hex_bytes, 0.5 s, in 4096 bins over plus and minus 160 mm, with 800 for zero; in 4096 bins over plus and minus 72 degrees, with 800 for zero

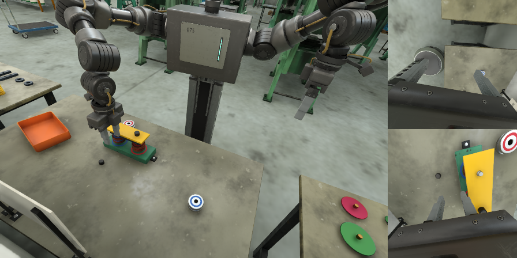R -250 488 490, 0 100 -1, 39 1 92, 39. L 352 275 462, 0 100 0, -54 0 -84, 110. Base. Camera 612, 6 65 76, 100 -10 0

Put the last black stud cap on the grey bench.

58DABB7A8800800800A52800800800800800800000800800800
